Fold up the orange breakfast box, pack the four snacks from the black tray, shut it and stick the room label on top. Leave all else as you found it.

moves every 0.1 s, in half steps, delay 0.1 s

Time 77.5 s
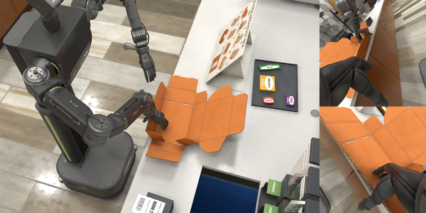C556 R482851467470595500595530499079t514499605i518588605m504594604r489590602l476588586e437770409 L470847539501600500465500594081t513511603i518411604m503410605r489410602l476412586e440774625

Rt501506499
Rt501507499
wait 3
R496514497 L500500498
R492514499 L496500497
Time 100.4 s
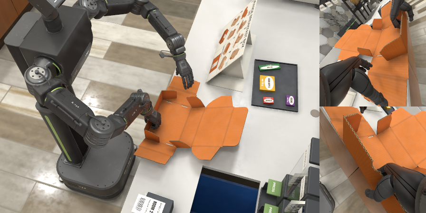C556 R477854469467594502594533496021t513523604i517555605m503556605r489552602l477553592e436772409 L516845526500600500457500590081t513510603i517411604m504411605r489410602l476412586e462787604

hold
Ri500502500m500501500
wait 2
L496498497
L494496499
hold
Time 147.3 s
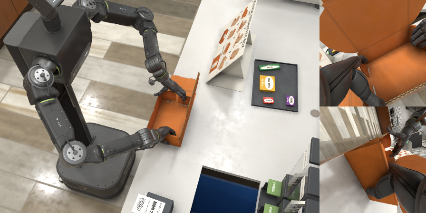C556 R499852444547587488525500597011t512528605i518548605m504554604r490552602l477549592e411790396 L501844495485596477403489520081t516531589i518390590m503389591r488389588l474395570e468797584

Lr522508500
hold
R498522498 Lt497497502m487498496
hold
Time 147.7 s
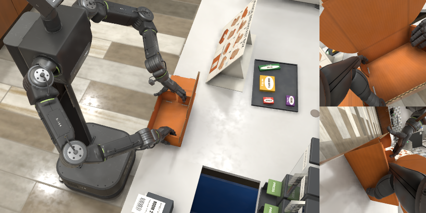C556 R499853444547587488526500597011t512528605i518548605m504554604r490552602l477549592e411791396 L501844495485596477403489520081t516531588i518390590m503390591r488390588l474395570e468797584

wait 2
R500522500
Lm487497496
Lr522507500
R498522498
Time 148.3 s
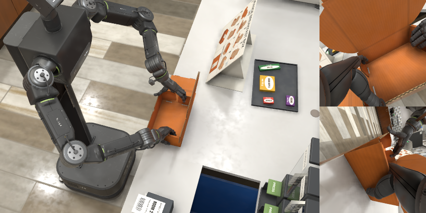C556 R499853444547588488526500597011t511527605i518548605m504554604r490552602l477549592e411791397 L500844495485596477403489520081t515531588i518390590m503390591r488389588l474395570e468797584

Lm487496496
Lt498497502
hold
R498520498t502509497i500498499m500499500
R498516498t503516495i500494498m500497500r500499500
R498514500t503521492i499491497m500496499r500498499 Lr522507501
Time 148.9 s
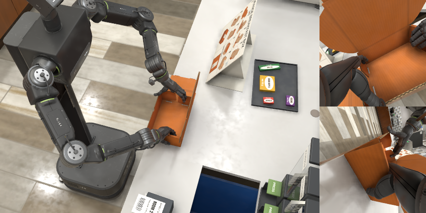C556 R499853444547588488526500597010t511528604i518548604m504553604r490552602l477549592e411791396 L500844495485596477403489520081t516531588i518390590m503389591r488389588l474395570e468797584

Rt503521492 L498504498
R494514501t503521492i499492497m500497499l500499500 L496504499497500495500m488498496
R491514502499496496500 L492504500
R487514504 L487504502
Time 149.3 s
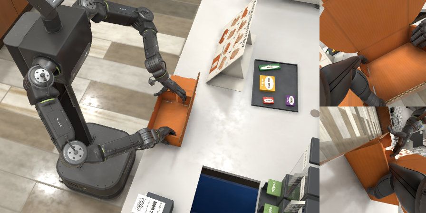C556 R499853443546588487526501597006t511529604i517546604m504549603r490551601l477548592e411790396 L500844495485596477402489519081t516531588i518390590m503389590r488389588l474395570e468797585

R485514505501494496500 L483504503497498495500t498498502
R483514505501494494500 L481504503
R483514505 L484504501
R485514503 L488504500t498498502m488498497
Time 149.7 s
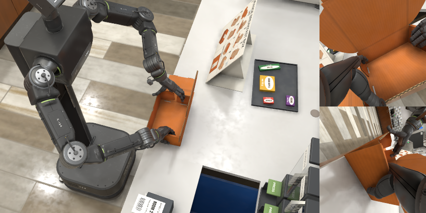C556 R498853444546588488524501597006t511529604i517546605m504548603r490551601l477548592e410790396 L498844496485596477402489518081t516531589i518390590m503389590r488389588l474395570e467798586

Lr522508501
Lt497498502
Lm488498498
Lt496498501r522509501
hold
Rt504518493i500493497 Lt496498501r522509502
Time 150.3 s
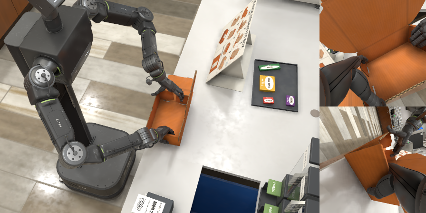C556 R497853444547588488524500597006t510529604i517546605m504548603r490551601l477548592e410790396 L497844496485596477402490518081t516531589i518390590m503388590r488388587l474395570e467798586

R492512500t502508498i500497499
R492508500t500499500i500501500
R492504500t500499500i500501500m500501500r500501500l500501500 Lr522510502
R492500500t500499500i500502500m500503500r500503500l500503500 Lm488499498
R494500499t501499499i500503500m500504500r500504500l500504500
Rt501496499i500505500m500505500r500505500l500506500 Lt496497501m488499498
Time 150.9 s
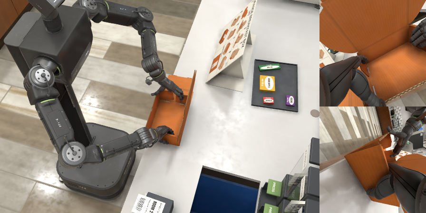C556 R497852445547587488524500597011t509526605i517548605m504550603r490552601l478550592e409790395 L497844496486596477402490518081t515531589i518390590m503389591r488389587l474395570e467798586

Rt502490499i500511500m500511501r500510501l499513500 Lm488499498
Rt502485500i500516501m500516502r500513501l500513500
Rt502484501i501518501m500519502r500515501l499518500 Lt498498502
Rt501483500i501519500m500519501r500517501l500517498
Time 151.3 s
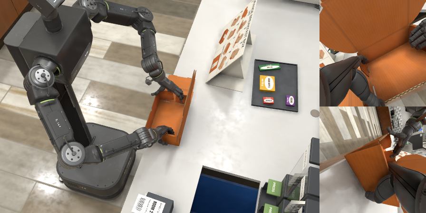C556 R497852445548587488523500597036t512515604i517562605m504564605r490565602l477564592e409790395 L497844496486596477402490518081t514531588i518390590m503389591r488389587l474395570e467798586

Rt501483500i501518500m500519500r500517500l500516496 Lt499498502
R496498499499502508500t500483499i500517499m500516500r500515500l500512495 Lt498498502
R494490501494508521500t500488499i500511499r500510499l500510495 Lm488499497
R491484502492514531500i500505499r500507499 Lt497498501
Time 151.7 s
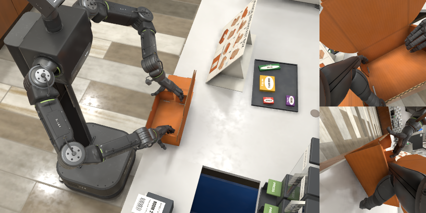C556 R496852445546588488524501597081t512493604i518586605m504587606r490585603l477583588e410790395 L497844496486596477402491518081t515531589i518390590m503389591r488389587l474395570e467798586

R491478502491518537500 Lt497498501m488499497r521510502
R491478502489520539500l499502499 Lt497498501
R491478502488518541500 Lr521510503
R491480502488518542500 Lt498498502
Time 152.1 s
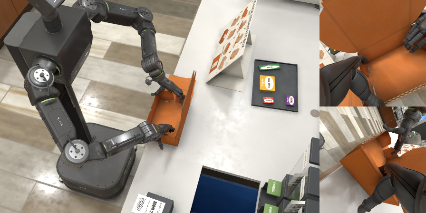C556 R494849444525595479532512594081t512490603i518589604m504589606r490590602l477587586e416786397 L497844496486596477402491518081t514531588i518390590m503390591r488389587l474395570e467798586

R491480504490518543500
R493484503490518541500 Lm488497497
R493492503491518539500
R493504503492514529500
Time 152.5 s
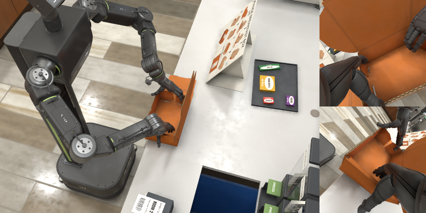C556 R492847445499596473537526589081t512490603i518589604m504589606r490590602l476588586e423783401 L497844496486596477402491518081t514531589i518390590m503390591r488389588l474395570e467798586

R496518501495508517500 Lr521511503
R498526502
R498532502 Lt498498501
R498524500 Lm487497497
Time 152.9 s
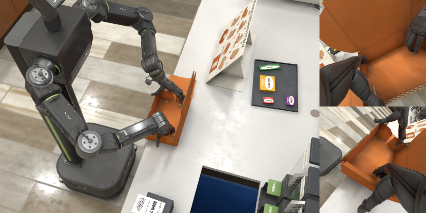C556 R491849445488595470538532587081t512490603i518589604m504589606r490590602l476588586e426785404 L497844496486596477402491518081t514531589i518390590m503390591r488389588l474395570e467798586

R498514500
hold
Lt498498501
Rm499502500
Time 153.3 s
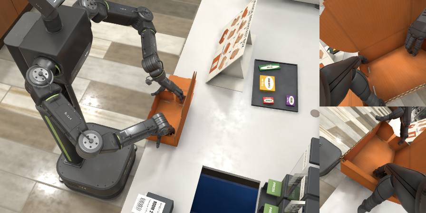C556 R492851445489595471538531587081t512490603i518589604m504588605r490590602l476588586e426785404 L497844496485596477402489519081t515531588i518390590m503389591r488389588l474395570e467798586

Lt498498502
R498508498m499503500 Lt499497502m487497496r521512502
R498512498
R498514498
Rm499504501 Lt497497502r521512503
R496514497
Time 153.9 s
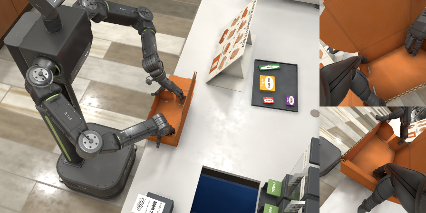C556 R492851445489595472538530587081t512490603i518589604m504587605r490590602l476588586e426786404 L497844496485596476402489519081t516532588i518390590m503389591r488389587l474395570e467798586

Rm498506501
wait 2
Rm498508500 L498492500r521512504
L498478500t498497503m488498496
Rm497509500 L500462500
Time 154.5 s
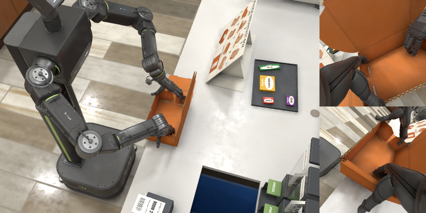C556 R492851445490596472538530587081t512490603i518589604m504587605r490590602l476588586e425786404 L497844496485596477402489519081t515531588i518390590m503390591r488389588l474395570e467798586

L500448498t499498502
Rm496510500 L500440500t499499501m487495495e519468508
L500440500e523458506
Rm496510500 L502454500t499501499m486493493e519464506
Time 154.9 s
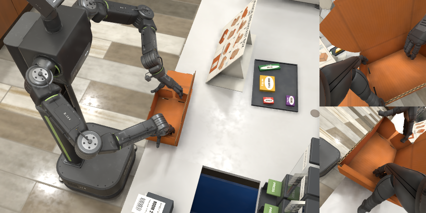C556 R492850445490596473539528588081t512489603i518589604m504587605r490590602l476588586e425785403 L497836496485596476402490518081t514529591i518390590m504392592r487390588l474395570e468796586

Rt501501500m496511500 Lt499502498r522511502
Rm496511500 Lm486492492
Rm496512500 Lm485491492r522510501
Lm485490491
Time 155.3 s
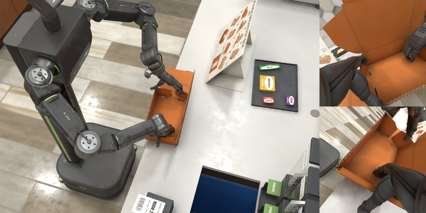C556 R492850446491596474539527588081t513490603i518588604m504587605r490590602l476588586e425785403 L497832496485596476402490519081t513531589i518390590m504393593r488390589l474395570e471791587

Rm496514499 Lm485489491r522509501
Ri500501499 Lm485489490
Rm495515499 Lm484488490
Rm495516499
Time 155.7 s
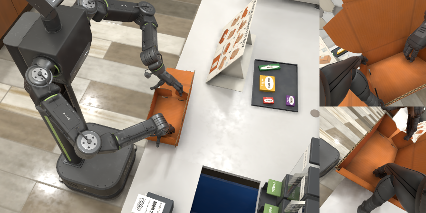C556 R492850446491596474539527588081t513490603i518587605m504586605r490590602l476588586e425785403 L497832496485596476402490519081t513531589i518390590m504392592r487389588l474395570e471791587

L502502500m484488489
Ri500503499m496516498 L502520500
L504536501m483489489
Rm496517497 L504544499m483489489
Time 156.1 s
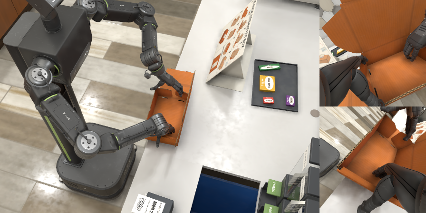C556 R492850445491596474539528588081t513490603i518587605m503588605r490590602l476588586e425786403 L497835496485596476402490519081t513531589i518390590m503390591r487389588l474395570e470792587

L502542498
L500536498m485491490
L498526500
Lm487494493
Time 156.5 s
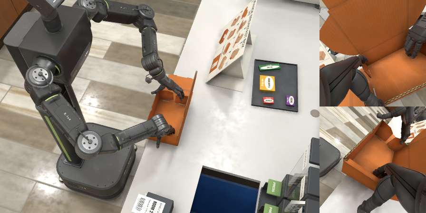C556 R492851445490596473539529588081t513490603i518588605m502593605r490590602l476588586e425786404 L497841496487596476402491518081t513531589i518390590m502385588r490389587l474395570e468795586

Rm498510498 L500512502m486496494
Lm486497495r519510503
Rm499509498 Lm485498496r518510503
Rm500508498 Lm485499497
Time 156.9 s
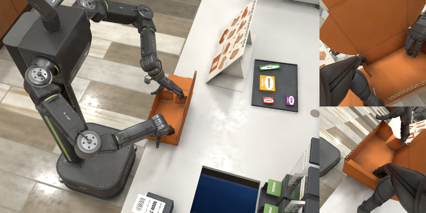C556 R491851445490596473539529587081t513489603i518588605m502593605r490590602l476588586e425786404 L497842496489596476402493518081t513531589i518390590m504385588r492389587l474395570e468796586

Rm500507498 Lm485500497r517510503
Rm500507499 Li503503503m488500498r513507503l496499499
Rm500506499 Li504495496m500493494r498493494l494499498
Rm500506500 Li504494495m500497499r494493494l494499499
Rm501505500 Li502493495m499501503r493493494l496499499
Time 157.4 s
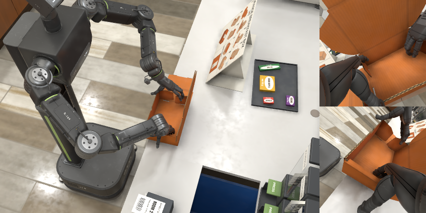C556 R492851445490596473539529587081t513489603i518588605m502593604r490590602l476588586e425786404 L497843496488596476402493518081t513531589i521387587m505382585r489385584l469395570e468796586

Li501497497m498502504r493497497
Rm500505500 Li500497498m499502504r499500501l499500500
Rm500504500 Li500497497m500499500r503501502l499500499
Li500498498m501497499
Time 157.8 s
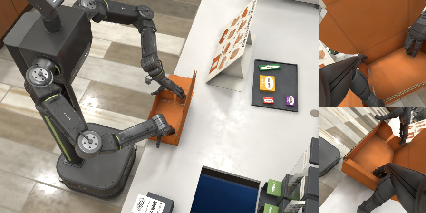C556 R492851445490596473539529587081t513489603i518588605m503592605r490590602l476588586e425786404 L497843496487596475402492518081t513531589i522382584m503384590r485382582l467395569e468796586

Rm500503501 Li500498498m501496498r503500501
Lr502500501l500498497
Rm500502501 Lm500497498r503501502l500498497
Rm501502501 Lm500497499r504502503
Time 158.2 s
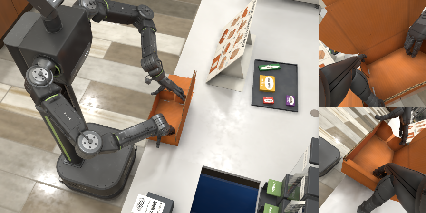C556 R492851445490596473539529587081t513489603i518588605m503592605r490590602l476588586e425786404 L497843496487596475402491518081t513531589i522380582m504381589r487382583l468395570e468796586

hold
Rm501502501 Lm499498499r503500501
Rm501501501 Lm497497498r501498499
Lm496496497r500496496
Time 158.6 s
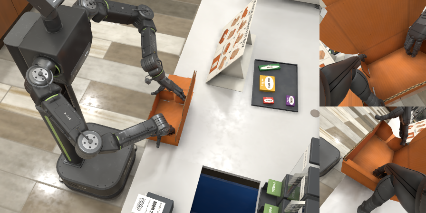C556 R492851445490596473539529587081t513489603i518588605m503591605r490590602l476588586e425786404 L497843496487596475402492518081t513531589i522380581m505378588r489382584l468395570e468796586

Lm495495496r498494493
Rm501500501 L500498498m495495495r498494493
L500488498m497495495r499494493l499499498
Rm501500502 L500478500m500496496r501497496
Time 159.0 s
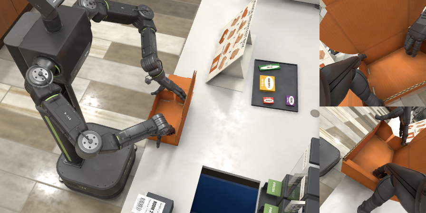C556 R492851445490596473539529587081t513489603i518588605m503591605r490590602l476588586e425786404 L497842496487596475402491518081t513531589i522380581m500372583r486375576l468395570e468796586

Rm501500502 L500466500m504498499r502501501
L498458500r501503504
Rm501499502 L498450500m502502504r499504505e516474501
L500450500e520466502
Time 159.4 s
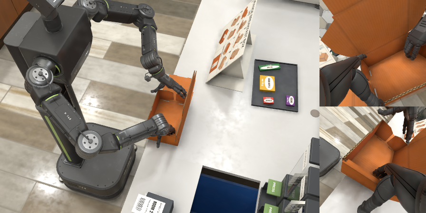C556 R492851445490596473539529587081t513490603i518588605m503591605r490590602l476588586e425786404 L497836496487596475402492518081t513531589i522380581m504370582r487376578l468396571e469793587

L500464500m500502504r498502503e516472501
Lm500502504r499502503e508484500
hold
Rm501499501 Lm500500501r500500501
